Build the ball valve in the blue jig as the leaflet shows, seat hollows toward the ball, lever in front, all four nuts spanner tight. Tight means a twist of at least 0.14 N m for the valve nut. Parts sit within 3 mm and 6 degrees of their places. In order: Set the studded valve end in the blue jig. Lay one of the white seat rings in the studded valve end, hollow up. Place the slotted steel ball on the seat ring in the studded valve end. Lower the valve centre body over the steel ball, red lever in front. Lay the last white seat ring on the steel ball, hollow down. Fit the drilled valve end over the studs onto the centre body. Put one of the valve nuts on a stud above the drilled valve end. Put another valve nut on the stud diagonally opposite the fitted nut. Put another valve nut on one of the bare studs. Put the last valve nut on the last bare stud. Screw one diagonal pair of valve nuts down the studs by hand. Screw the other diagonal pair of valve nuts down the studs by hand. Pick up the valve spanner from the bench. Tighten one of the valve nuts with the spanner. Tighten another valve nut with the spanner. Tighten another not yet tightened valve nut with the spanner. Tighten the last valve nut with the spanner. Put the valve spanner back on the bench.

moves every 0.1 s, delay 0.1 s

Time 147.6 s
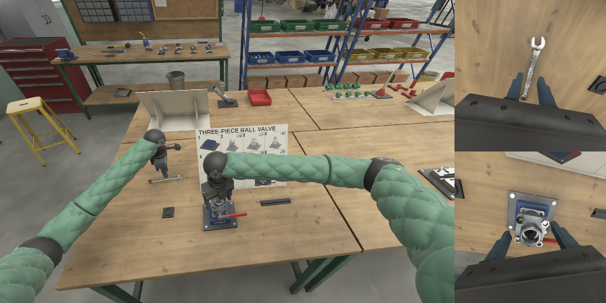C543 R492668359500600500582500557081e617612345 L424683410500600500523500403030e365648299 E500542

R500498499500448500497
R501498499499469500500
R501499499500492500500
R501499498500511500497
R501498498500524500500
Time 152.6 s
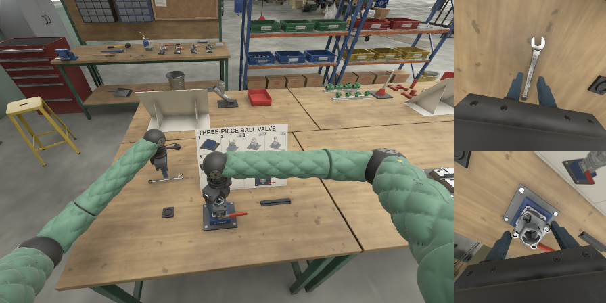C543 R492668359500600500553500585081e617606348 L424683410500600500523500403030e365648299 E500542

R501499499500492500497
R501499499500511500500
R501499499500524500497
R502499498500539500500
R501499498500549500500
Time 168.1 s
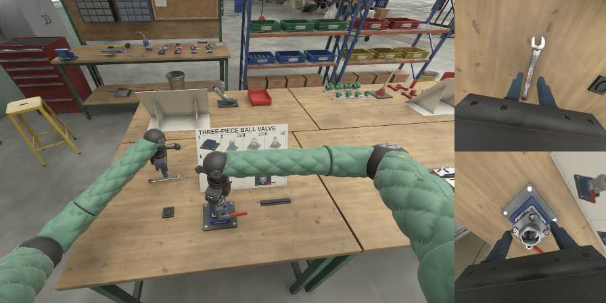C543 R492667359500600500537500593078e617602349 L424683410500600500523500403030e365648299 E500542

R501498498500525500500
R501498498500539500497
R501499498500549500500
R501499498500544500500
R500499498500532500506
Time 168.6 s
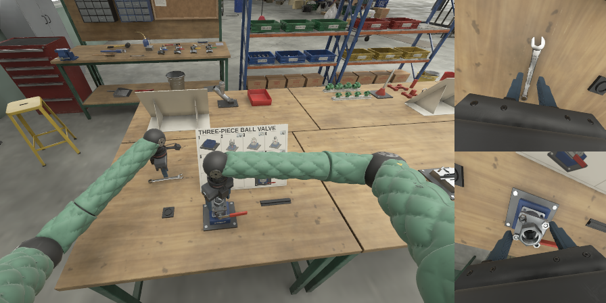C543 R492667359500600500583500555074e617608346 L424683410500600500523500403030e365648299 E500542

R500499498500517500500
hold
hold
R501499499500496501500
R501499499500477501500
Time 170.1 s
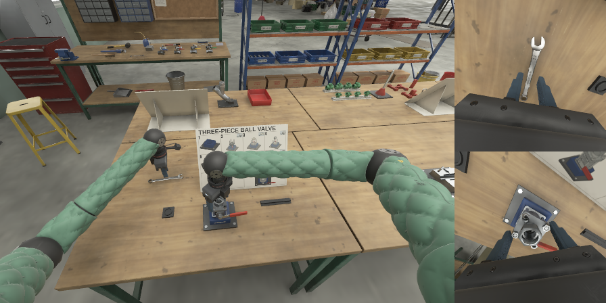C543 R492667359500600500573500569076e617606347 L424683410500600500523500403030e365648299 E500542

R500499498500530500506
R501499499500517500500
R501499499
hold
R501499499500496500500
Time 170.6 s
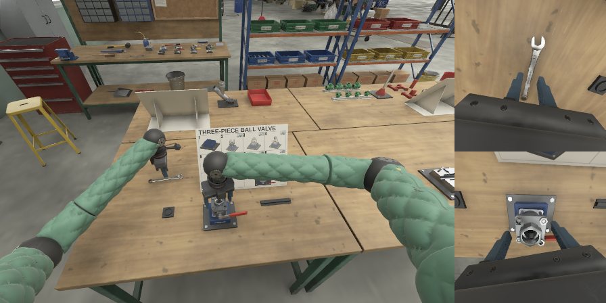C543 R492667359500600500593500536081e617612345 L424683410500600500523500403030e365648299 E500542

R501499499500477500500
R500499499500456500500
R501498499500446500500
R501498499500449501500
R501498499500468501500
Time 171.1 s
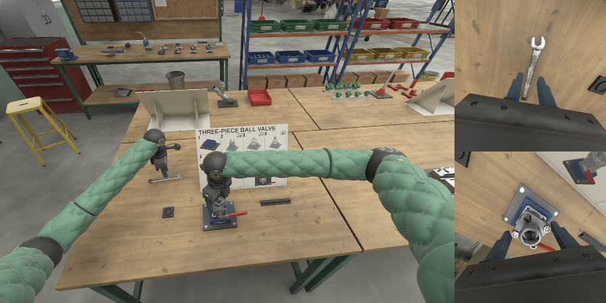C543 R492667359500600500553500585081e617605348 L424683410500600500523500403030e365648299 E500542

R501498499500489500500
hold
R501499498
hold
R501499499
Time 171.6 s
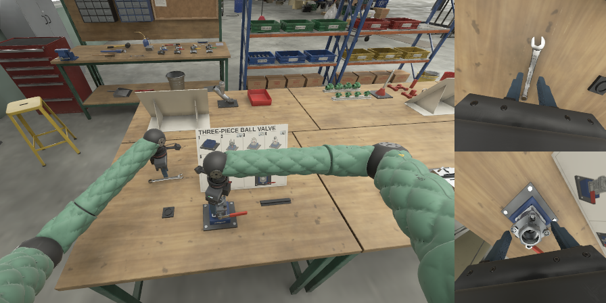C543 R492667359500600500536500593081e617601349 L424683410500600500523500403030e365648299 E500542

R501496499
R501490499
R504485500
R510481502
R521482506
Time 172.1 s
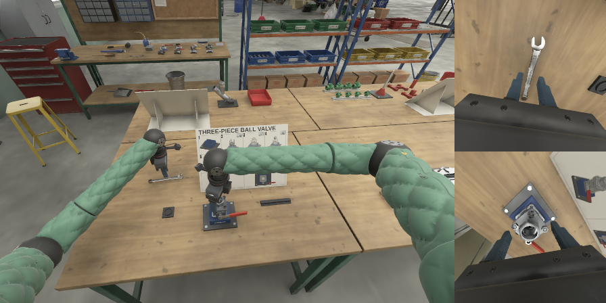C543 R493663359500600500536500593081e618600350 L425683410500600500523500403030e366648299 E500542

R534489510
R542497513
R543500513
R537506511
R528515508
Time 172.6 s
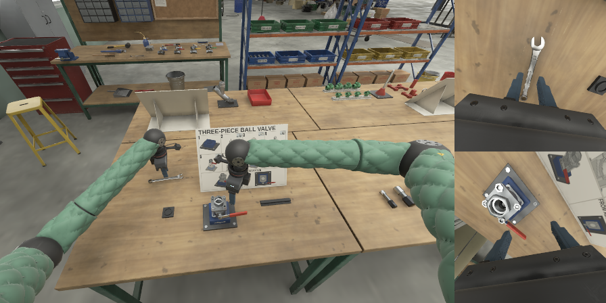C543 R511660366500600500536500593081e633594343 L424683410500600500523500403030e365648299 E500542

R517525505
R508533502
R502531498
R500522495
R500510493
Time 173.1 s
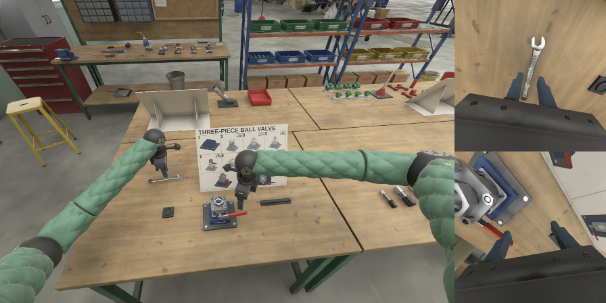C543 R517675367500600500536500593081e638599337 L424683410500600500523500403030e365648299 E500542

R500503491
R500500491
R500499493
hold
R501499498
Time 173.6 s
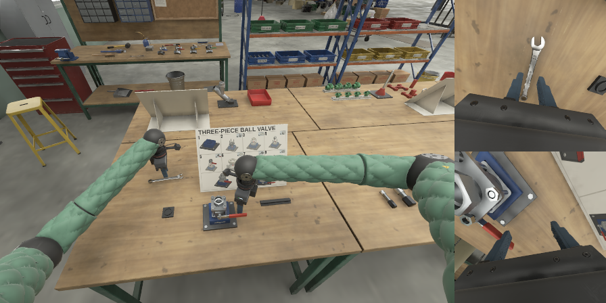C543 R517677364500600500536500593081e638600337 L424683410500600500523500403030e365648299 E500542

R501498499
R500495501
R500487502
R500475502
R498466501
R494465499
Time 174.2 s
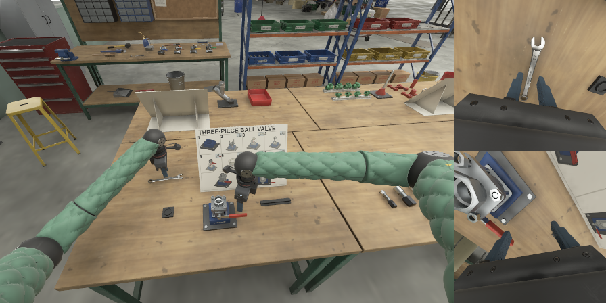C543 R517672365500600500536500593081e638598337 L424683410500600500523500403030e365648299 E500542

R485472495
R474483492
R465491491
R461497490
R463500489
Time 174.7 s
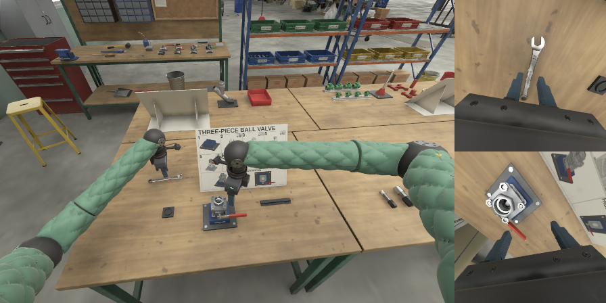C543 R506660363500600500536500593081e630595344 L424683410500600500523500403030e365648299 E500542

R469504490
R479508493
R490514496
R498515498
R501512498
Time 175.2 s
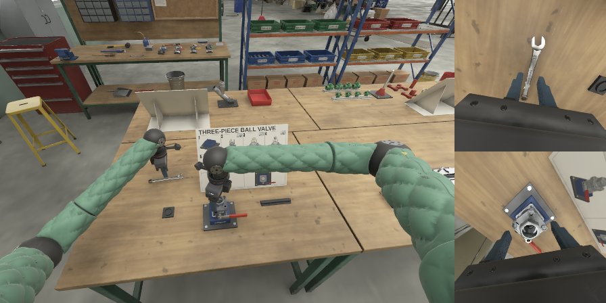C543 R492663359500600500536500593081e617600350 L425683410500600500523500403030e366648299 E500542

R501506499
hold
hold
hold
hold
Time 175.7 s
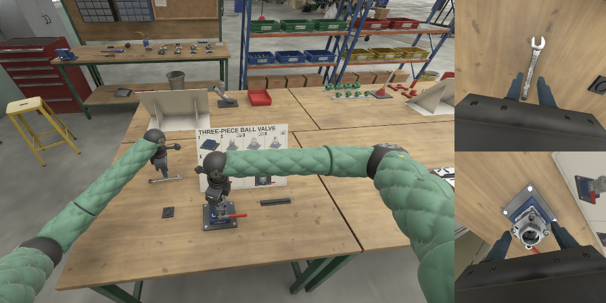C543 R492667359500600500536500593081e617602349 L424683410500600500523500403030e365648299 E500542

hold
hold
R502499499
hold
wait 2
R501498498500501500497
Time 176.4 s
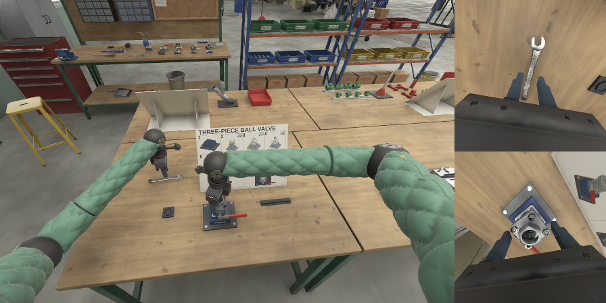C543 R492667359500600500536500593081e617602349 L424683410500600500523500403030e365648299 E500542

R501498498500503500500
R501499499500512500500
R501499499500524500497
R501499499500538500500
R500499499500549500500
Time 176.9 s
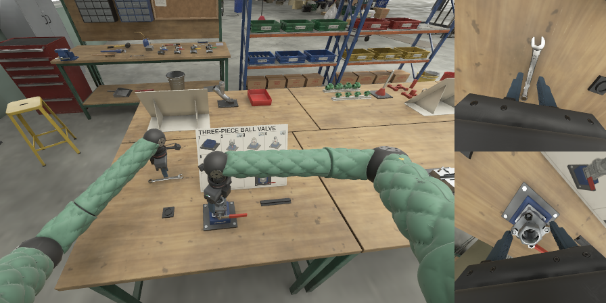C543 R492667359500600500558500581078e617604348 L424683410500600500523500403030e365648299 E500542

R501499499500544500500
R501499499500531500505
R501499499501516500500
hold
R501499499500501500500
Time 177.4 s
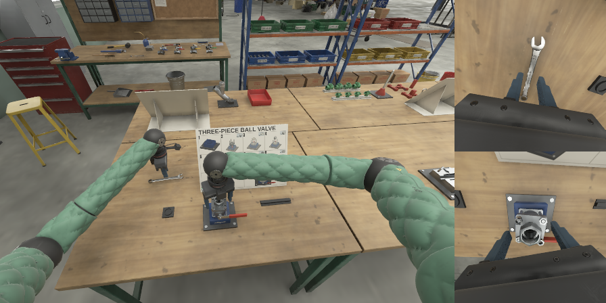C543 R492667359500600500593500536081e617612344 L424683410500600500523500403030e365648299 E500542

R501499499500496500500
R501499499500477500500
R501498499500456500500
R501498499500446500500
R500498499500449501497
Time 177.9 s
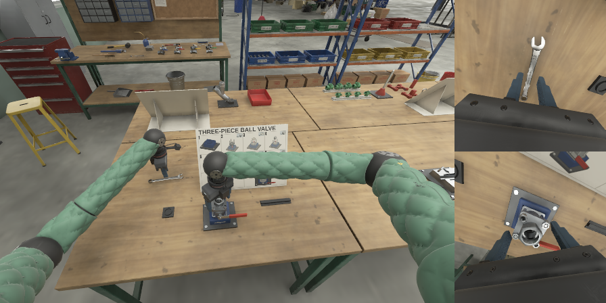C543 R492667359500600500568500573081e617608347 L424683410500600500523500403030e365648299 E500542

R501498499500470501500
R502499499500492500500
R501499498500511500497
R500499498500524500500
R501499498500539500497
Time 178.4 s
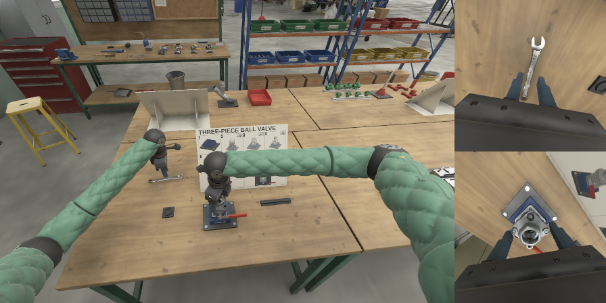C543 R492667359500600500547500588076e617602349 L424683410500600500523500403030e365648299 E500542

R501499498500549500500
R501499499500544500500
R500499499500532500506
R500499499500517500500
R501499499500507500500
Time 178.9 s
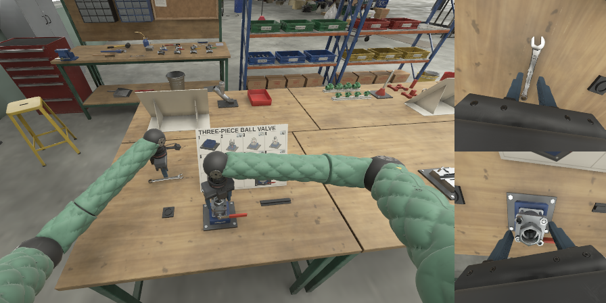C543 R492667359500600500592500539074e617611345 L424683410500600500523500403030e365648299 E500542

hold
R501499499500496500500
R501499499500477501500
R501498499500456501500
R501498499500445500500
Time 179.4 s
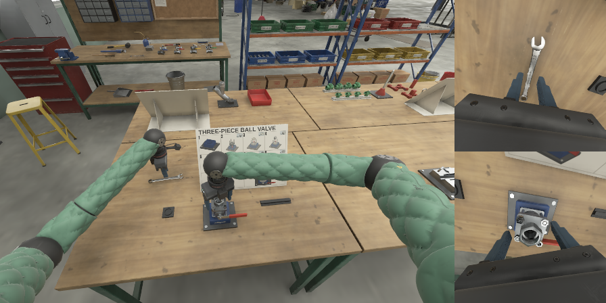C543 R492668359500600500583500556081e617610345 L424683410500600500523500403030e365648299 E500542

R500498499500448500497
R501498499500469500500
R501498499500492500500
R501499498500511501497
R501499498500524501500
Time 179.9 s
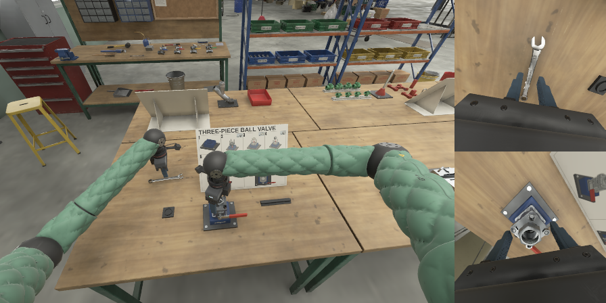C543 R492667359500600500540500592076e617601349 L425683410500600500523500403030e366648299 E500542

R502499498500539500497
R501499498500548500500
R501499499500543500500
R500499499500532500506
R500500499500517500500
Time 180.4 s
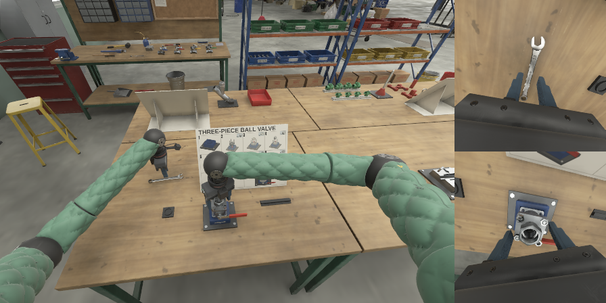C543 R492667359500600500589500545073e617609346 L424683410500600500523500403030e365648299 E500542

hold
R501499499500501500500
R501498499500496500500
R501498499500477500500
R501499499500456500500
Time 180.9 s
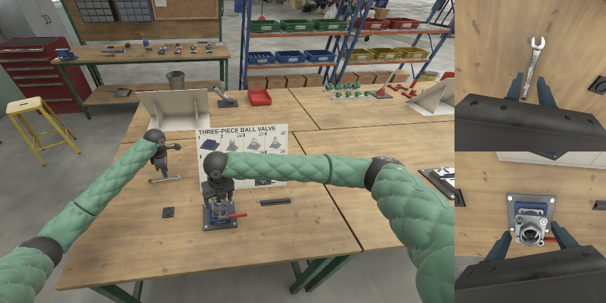C543 R492667359500600500591500542081e617611345 L424683410500600500523500403030e365648299 E500542

R501499499500446500500
R501498499500449500497
R501498499500469501500
R501498499500493501500
R501499498500511500497
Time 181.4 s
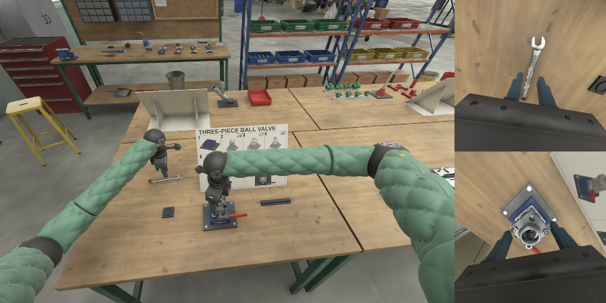C543 R492667359500600500537500593078e617601349 L425683410500600500523500403030e366648299 E500542

R501499499500523500500
R501499499500533500497
R501499499500537500500
R501499499500526500500
hold
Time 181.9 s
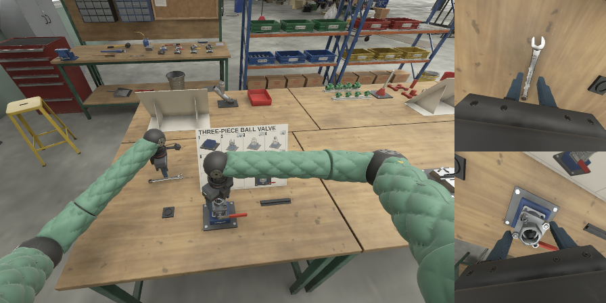C543 R492667359500600501575499566077e617606347 L424683410500600500523500403030e365648299 E500542

R501499498499503500508
hold
R501499499500501500508
hold
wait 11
R501499499500511501500
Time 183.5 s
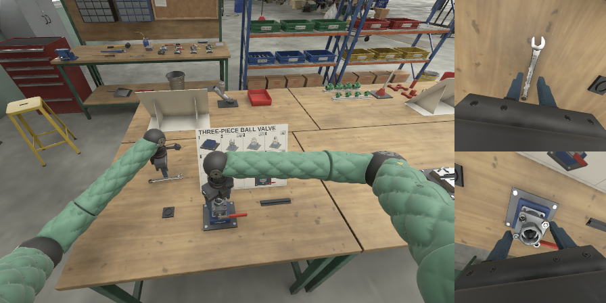C543 R492667359500600500579500562076e617607347 L424683410500600500523500403030e365648299 E500542

R501499499500521500500
R501499499500520500500
R501499499501515500510
R501499498501509500507
hold
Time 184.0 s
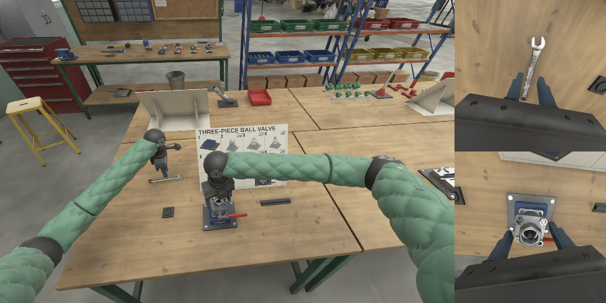C543 R492667359500600500592500539074e617611345 L424683410500600500523500403030e365648299 E500542

hold
R500498499500496500500
R501498499500477500500
R501499499500456500500
R501499500500447500500
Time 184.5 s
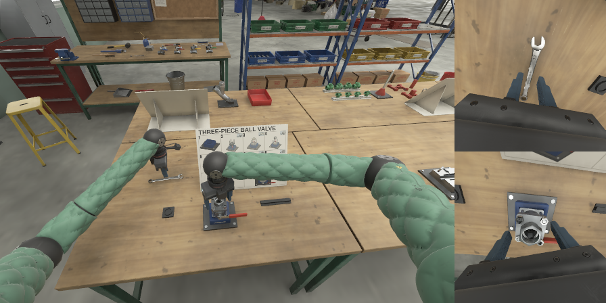C543 R492667359500600500587500550081e617609346 L424683410500600500523500403030e365648299 E500542

R501498499500448500497
R501498499500469500500
R501498499500492500500
R501499498499511501497
R501499499500520501500
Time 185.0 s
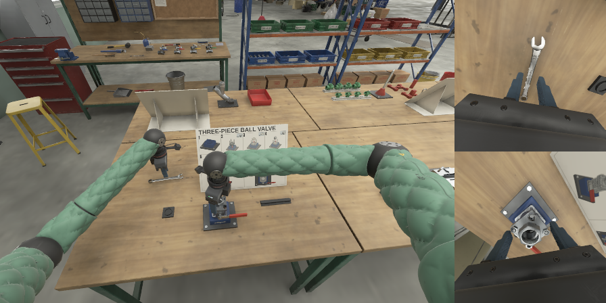C543 R492667359500600500538499593078e617601349 L425683410500600500523500403030e365648299 E500542

R501499498500516500500
hold
R501499498
R501499498500502500500
hold
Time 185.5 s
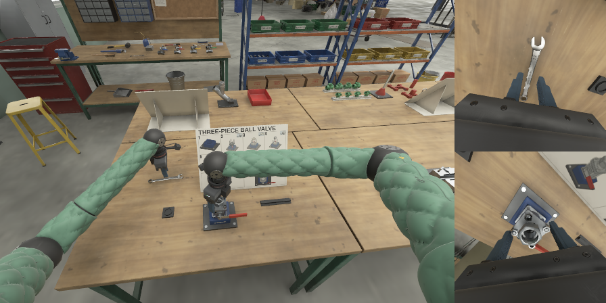C543 R492667359500600500554500584077e617603348 L424683410500600500523500403030e365648299 E500542

hold
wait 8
R501499498500500500504
hold
hold
hold
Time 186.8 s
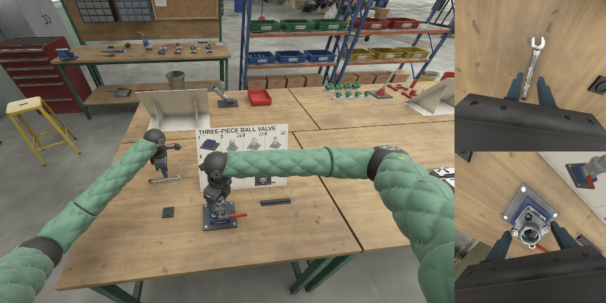C543 R492667359500600501555500583081e617603348 L424683410500600500523500403030e365648299 E500542

hold
R501499500500512500500
R501499499500530500500
R501499499500541500500
R501499499500545500500
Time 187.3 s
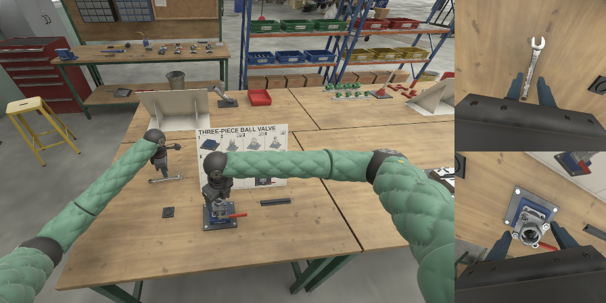C543 R492667359500600500577500564081e617606347 L424683410500600500523500403030e365648299 E500542

R500499499500545500500
R501499498500545500500
R501499499500544500500e497524488
R501499499500544500497
R501499499500534500500
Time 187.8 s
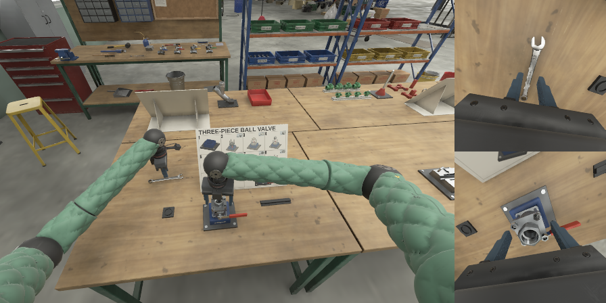C543 R492667359500600500599500485081e617617342 L424683410500600500523500403030e365648299 E500542

R501498499501516500500
R501499499501512500497
R501499499500519500500
R501499499500532500497
R501499499500545500500
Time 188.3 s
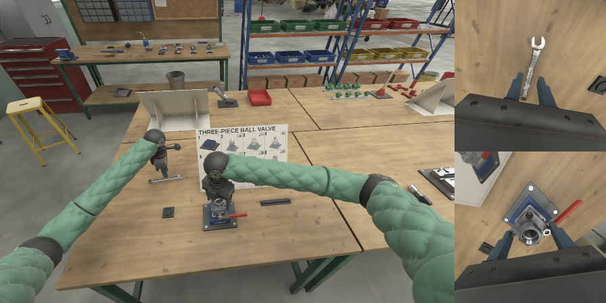C543 R492667359500600500584500445075e616624338 L424683410500600500523500403030e366648299 E500542

R500499498500545500500
R500499498500537500505
R501499498500522500500
R501499499500510500500
hold
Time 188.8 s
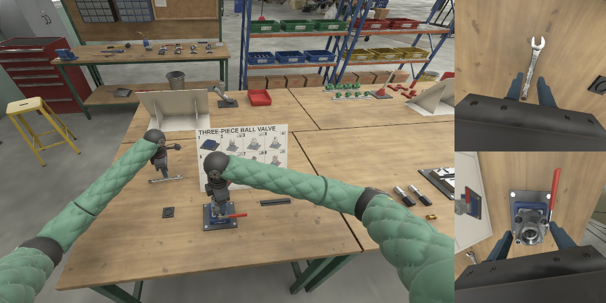C543 R492668359500600500537500407081e614633333 L424683410500600500523500403030e365648299 E500542

hold
R501498499500485500500
R501498499500462500500
R501498499500448500500
R500499499500445500497
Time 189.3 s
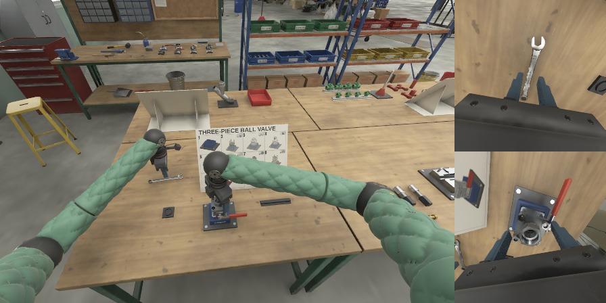C543 R492668359500600500567500425081e614629335 L424683410500600500523500403030e366648299 E500542

R500499499500460501500
R501498499500483501500
R502498498500504500497
R502498498500519500500
R501499499500533500497
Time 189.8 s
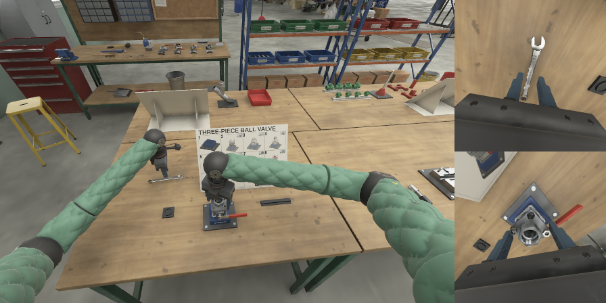C543 R492668359500600500590500456076e616622339 L425683410500600500523500403030e365648299 E500542

R501499500500546500500
R501499499500548500500
R501499499500538500510
R501500499500523500507
R500499499
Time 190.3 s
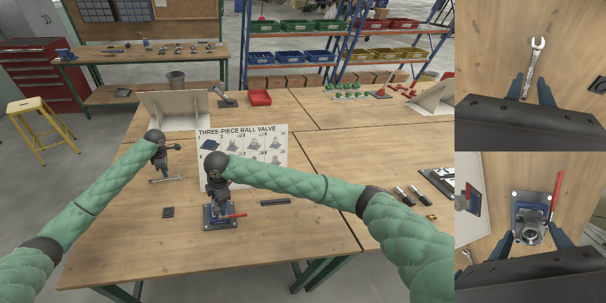C543 R492667359500600500540500408076e614632334 L425683410500600500523500403030e365648299 E500542

hold
hold
R501499499501486500500
R501499499501463500500
R501498499500449500500
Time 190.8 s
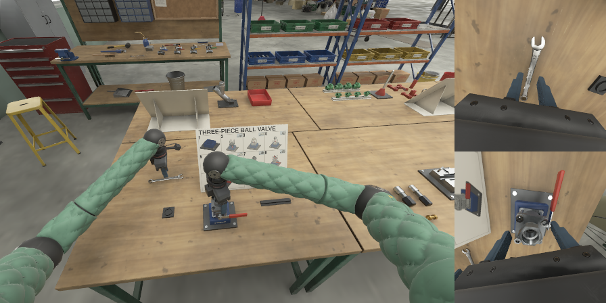C543 R492668359500600500551500414081e614632334 L424683410500600500523500403030e366648299 E500542

R501498499500446500500
R501498499500458501500
R501499498500481501500
R501499498500496500500
hold
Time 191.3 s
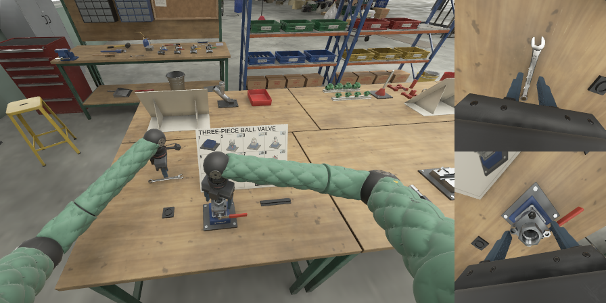C543 R492668359500600500593500464081e616621340 L424683410500600500523500403030e366648299 E500542

R501498499500500500497
R501499499500501500500
R501499499500502500500
R501499499500509500500
R501499499500519500500
R501499499500533500497
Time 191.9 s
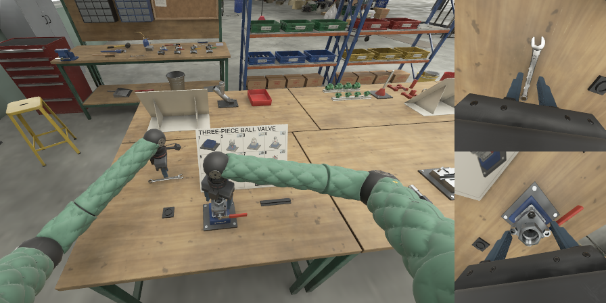C543 R492668359500600500591500459078e616622340 L424683410500600500523500403030e365648299 E500542

R501498499500546500500
R501498499500546500500
R501499498500535500505
R501499499500521500500
R500499499500509500500
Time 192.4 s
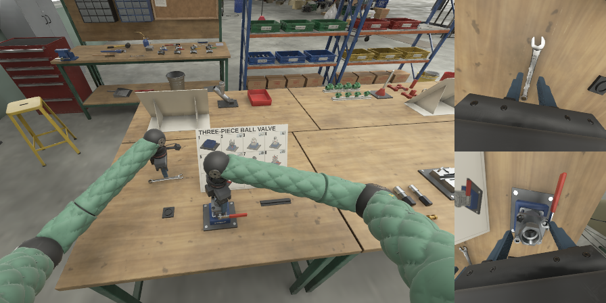C543 R492668359500600500543500410075e614631334 L424683410500600500523500403030e365648299 E500542

hold
R501499499
hold
hold
hold
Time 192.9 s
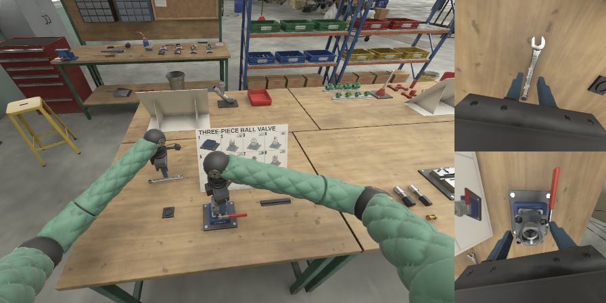C543 R492668359500600500536499407081e613633333 L424683410500600500523500403030e366648299 E500542

hold
R501499499501485500500
R501499499501463500500
R501498499500450500500
R501498499500446500497
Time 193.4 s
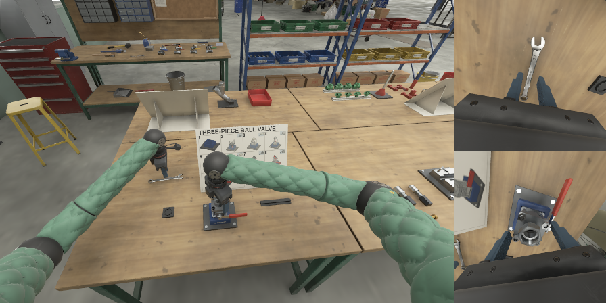C543 R492668359501600500567500426081e615629336 L424683410500600500523500403030e365648299 E500542

R501498499500460501500
R501498499
R501499499500504500497
R501499499500519500500
R501499499500533500497
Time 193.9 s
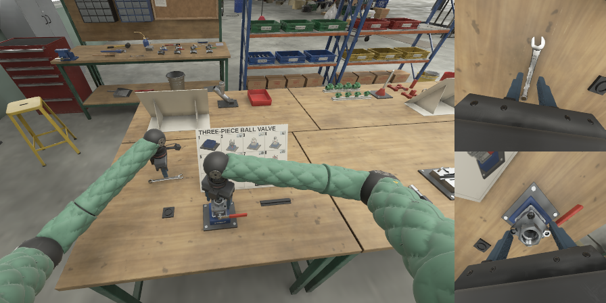C543 R492668359500600500590500456076e616621340 L424683410500600500523500403030e365648299 E500542

R501499499500546500500
R501499498500546500500
R501499499500536500510
R501499499500522500507
R501499499500509500500
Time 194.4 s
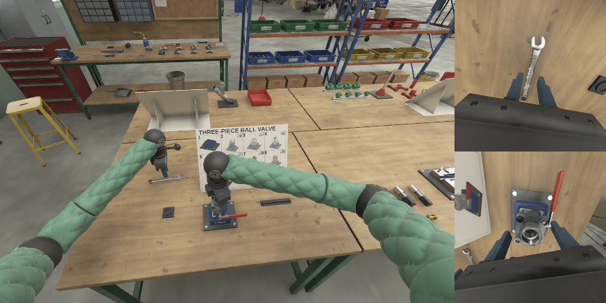C543 R492668359500600500540500408086e614631334 L425683410500600500523500403030e366648299 E500542

R501499499500488500500
R501499499500464500500
R500498499500449500500
R500498499500445500497
R501498499500460500500
